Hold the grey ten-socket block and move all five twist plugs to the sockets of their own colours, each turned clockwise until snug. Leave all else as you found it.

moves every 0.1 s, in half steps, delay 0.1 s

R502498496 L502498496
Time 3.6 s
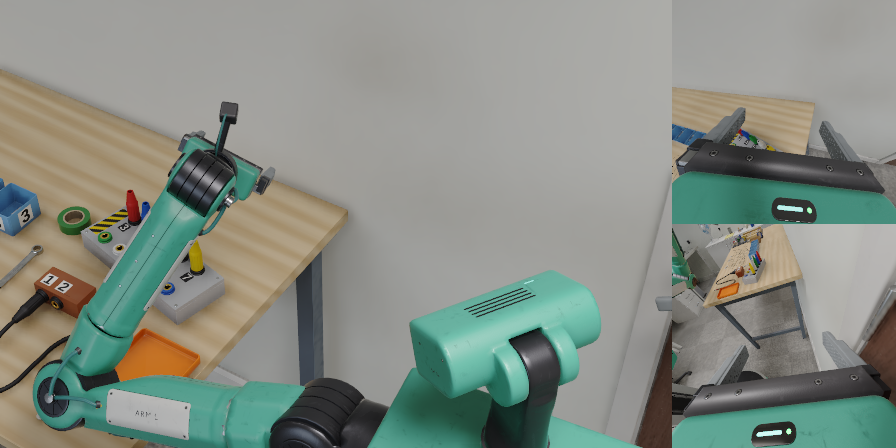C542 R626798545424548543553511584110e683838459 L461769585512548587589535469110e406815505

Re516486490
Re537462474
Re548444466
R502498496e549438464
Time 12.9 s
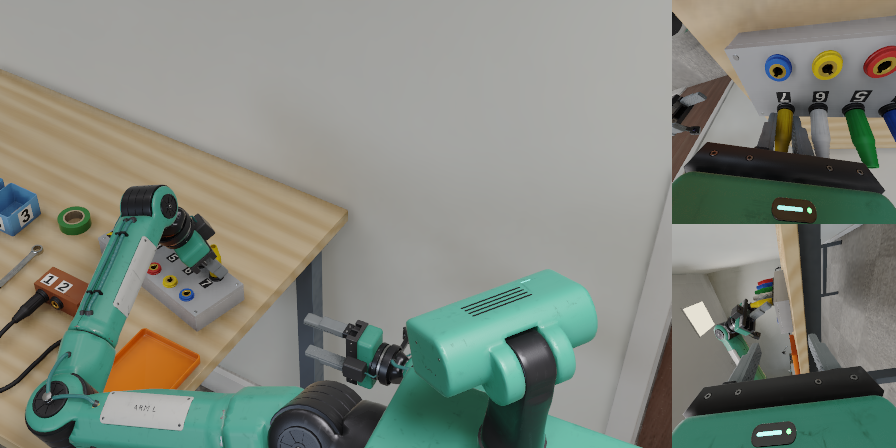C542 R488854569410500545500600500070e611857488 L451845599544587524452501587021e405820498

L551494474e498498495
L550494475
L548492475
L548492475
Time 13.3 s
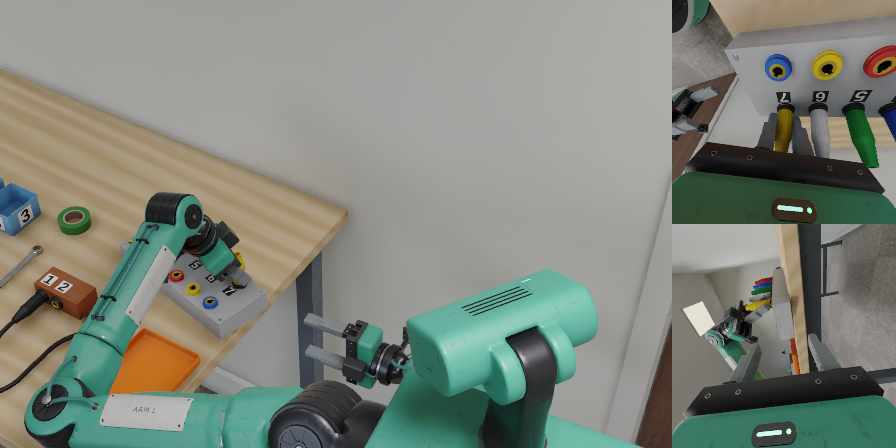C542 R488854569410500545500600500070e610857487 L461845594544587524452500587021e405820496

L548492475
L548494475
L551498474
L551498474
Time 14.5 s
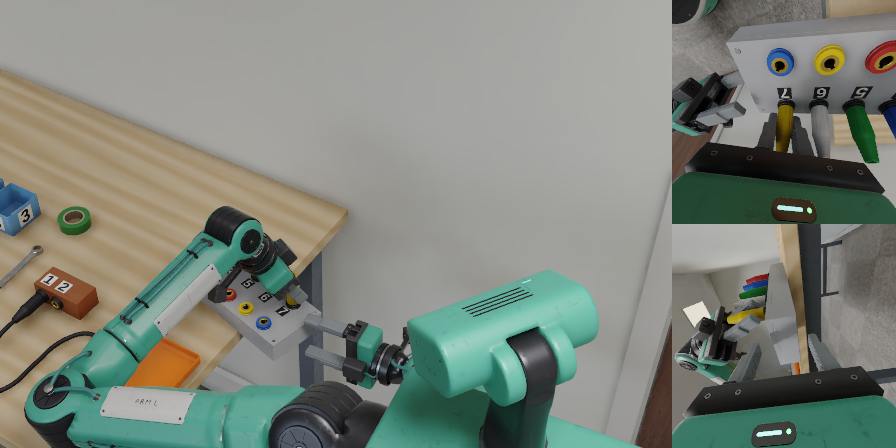C542 R488854569410500545500600500070e610858487 L484844584544587524452500588021e404818499

Re496500500 Le500498500
Re496500500
Re496502500
Re496502500
Re496500500
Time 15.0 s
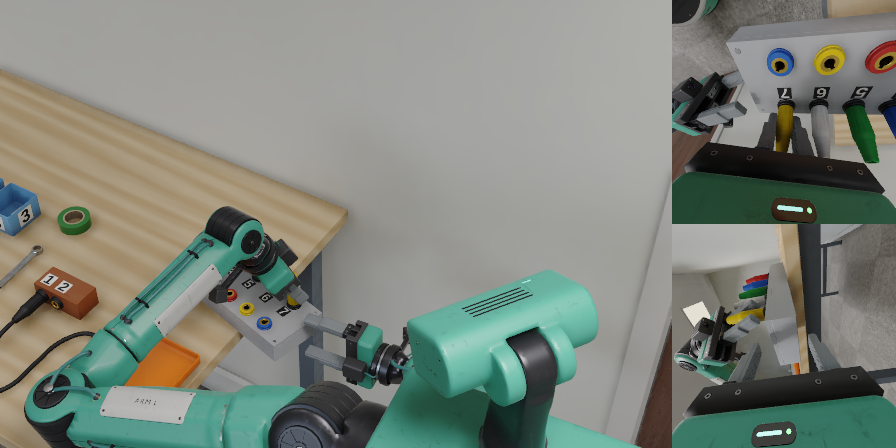C542 R488854569410500545500600500070e610858487 L484844584544587524452500588021e404818499

Re494500499
Re494500499
Re496500500
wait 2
Re501494507
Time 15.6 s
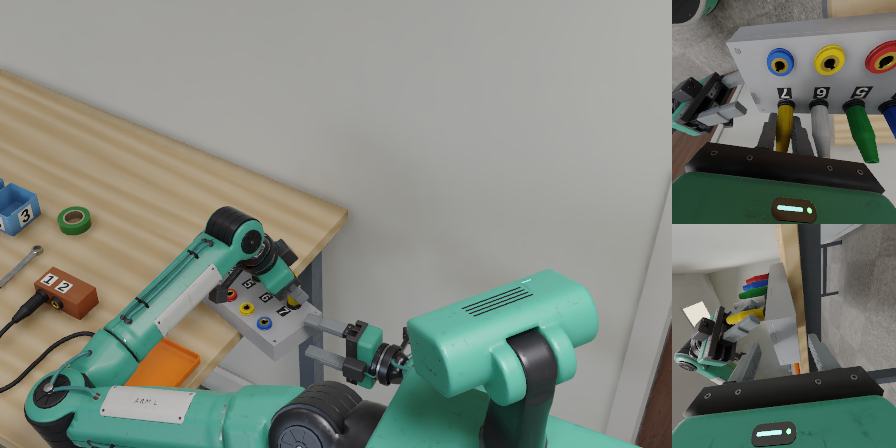C542 R488854569410500545500600500070e610858487 L484844584544587524452500588021e404818499

R499496497e509482518
Re512474521
Re511476519
Re506482514
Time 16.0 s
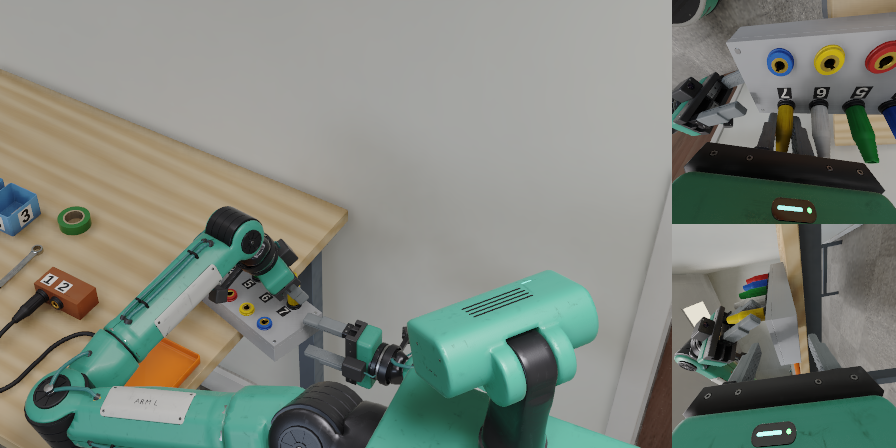C542 R487853569411500545500600500070e613853491 L484844584544587524452500588021e404818499

R502498496e505486512
R502496496501500503500e504486511
hold
R503496499
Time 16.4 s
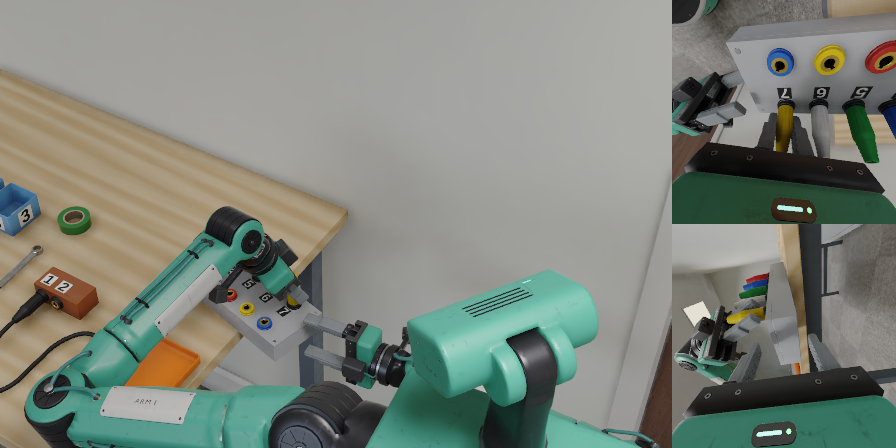C542 R488854569411500545500600500070e614850493 L484844584544587524452500588021e404818499

Re500488509
hold
hold
Re500490509
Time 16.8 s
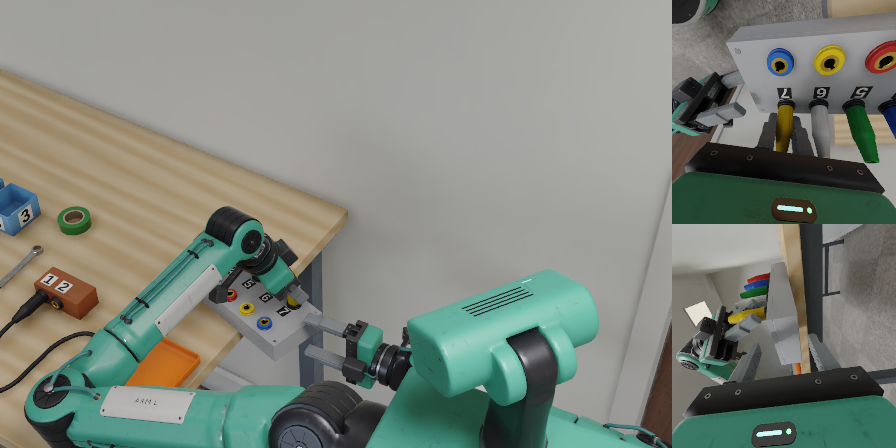C542 R488854569411500545500600500070e615849494 L484844584544587524452500588021e404818499

hold
R500496500500500500482
R494498499
R488498503 L502496496
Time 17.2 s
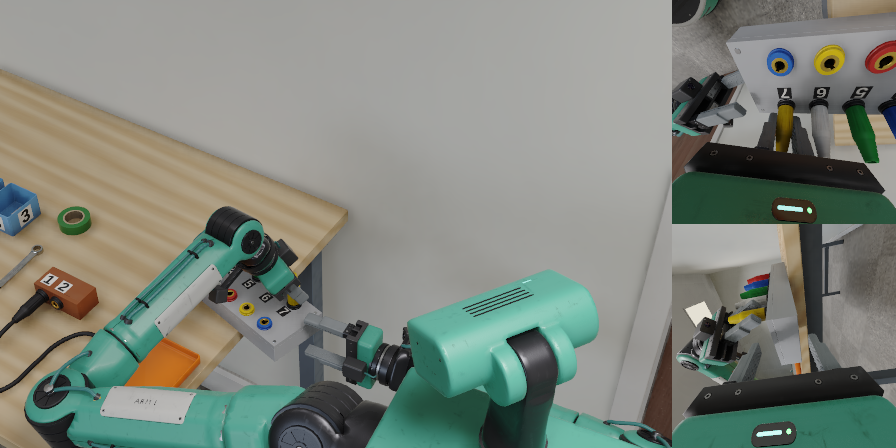C542 R488854569411500545500600500053e615848495 L484844584544587524452500588021e404818499

R480498504
R475498506 L502494496
R475498506
R479498506
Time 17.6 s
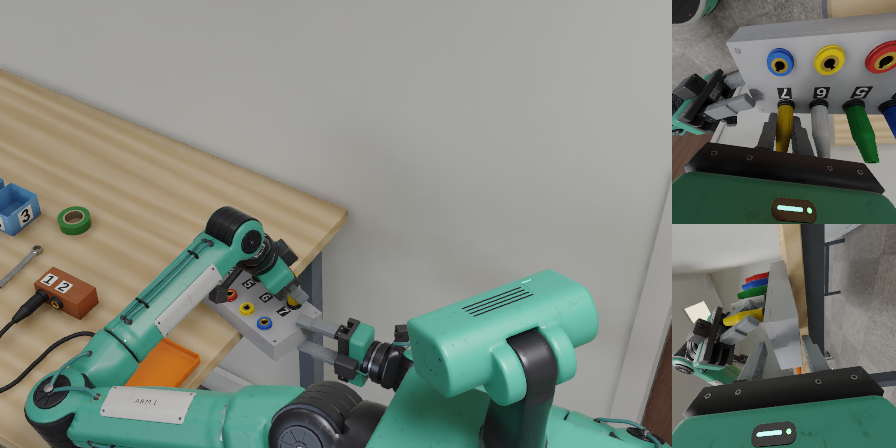C542 R483854571410500544500600500052e609847496 L484844584544587524452500588021e404818499

R486496502
R493496501
hold
R499498497
